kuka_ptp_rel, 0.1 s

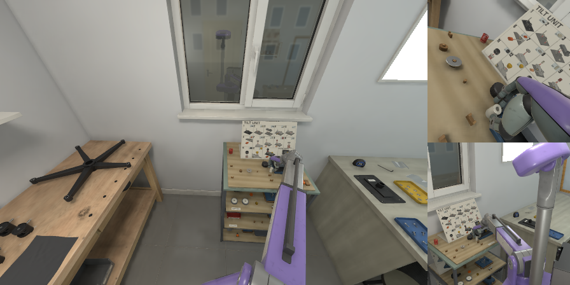R joints 42 85 177 30 -61 -56, 644 -418 47, 0 0 -100, 100 8 0, 24, tips 15 30 120, 23 69 122, 6 68 122, -8 31 77, -18 32 69. Torso joints 703. Base. Camera 41 150 798, 79 -18 -59, -23 -97 0

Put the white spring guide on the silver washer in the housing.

GRIP(27.2)
SET_thumb({thumb_x -0.6, thumb_y -8.1, thumb_z 1.7})
SET_index({index_x 0.6, index_y 2.8, index_z 0.7})
SET_middle({middle_x -0.4, middle_y 4.6, middle_z 1.3})
SET_ring({ring_x -1.0, ring_y 0.6, ring_z 1.2})
SET_little({little_x -0.9, little_y -0.1, little_z 1.2})
